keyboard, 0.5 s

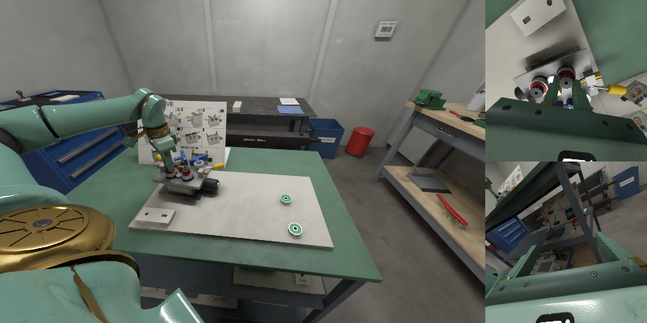R 335 658 -92, -22 7 97, 94 26 19, 110. L -261 348 454, 0 100 0, -67 0 74, 25. Base. Head 40 36. Camera 1324, 0 59 81, 100 0 0

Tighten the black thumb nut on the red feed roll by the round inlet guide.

L> e59 x25
